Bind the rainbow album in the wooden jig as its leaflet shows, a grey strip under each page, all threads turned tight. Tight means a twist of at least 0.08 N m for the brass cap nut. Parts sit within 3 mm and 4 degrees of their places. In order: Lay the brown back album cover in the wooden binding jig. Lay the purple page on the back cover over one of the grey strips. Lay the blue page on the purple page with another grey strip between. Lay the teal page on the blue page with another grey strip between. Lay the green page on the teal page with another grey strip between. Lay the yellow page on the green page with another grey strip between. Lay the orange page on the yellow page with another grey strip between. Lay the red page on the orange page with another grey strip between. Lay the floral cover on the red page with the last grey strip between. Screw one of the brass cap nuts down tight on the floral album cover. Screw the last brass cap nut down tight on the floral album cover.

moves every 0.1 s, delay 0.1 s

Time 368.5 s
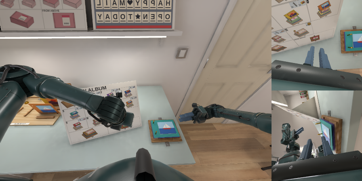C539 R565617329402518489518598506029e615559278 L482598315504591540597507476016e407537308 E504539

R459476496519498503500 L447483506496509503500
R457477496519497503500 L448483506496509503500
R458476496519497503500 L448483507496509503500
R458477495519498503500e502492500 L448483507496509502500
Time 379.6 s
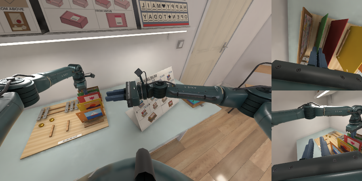C539 R469564320401511491491501600020e594550299 L404615384497600507540507409003e404546306 E504539

R501499503 L472483489
L459486482
L452486479
R500500500 L451486478
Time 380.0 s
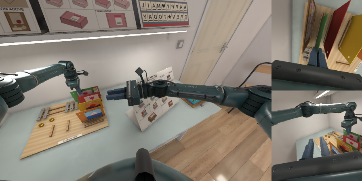C539 R470564321401511492492501600020e594550298 L393609380496600508540509409003e396543301 E504539

L451486478
L453487477500500500500
L461490472
L473492467
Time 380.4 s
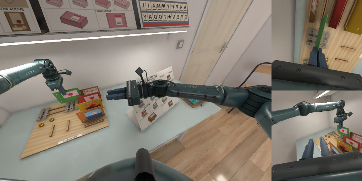C539 R470564321401511492492501600020e594550298 L371602368497600508540508409003e383540289 E504539

R500500500 L490495459
L503498452
L512500448
L517500447
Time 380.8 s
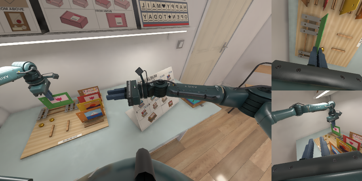C539 R470564321401511492492501600020e594550299 L367601350496600508540509409003e371540268 E504539

L521498449499501499500
L523495452499502499500
L528490458498503499500
L532484464498505499500
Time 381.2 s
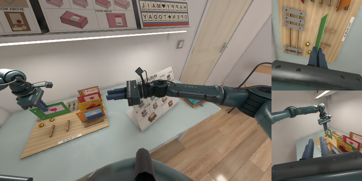C539 R470564321401511492492501600020e594550299 L375600332497600508538509408003e366541253 E504539

L537477472497508499500
L540473477497510499500
L543470479497510499500
L543469480497510499500
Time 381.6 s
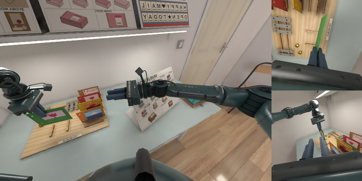C539 R470564321401511492492501600020e594550299 L392590317498600506527506404003e365541245 E504539

L544468482496511500500
L544469485497510500500
L545471490497509499500
Re501500500 L546473496498507499500e508484535
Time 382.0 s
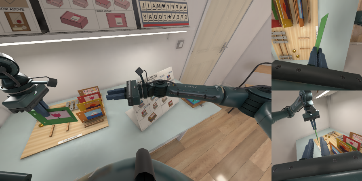C539 R470564321401511492492501600020e594550299 L411577310499600502513502401003e366538253 E504539

L547476506498505499500
L546478513499503500500
L544483517
L540486518
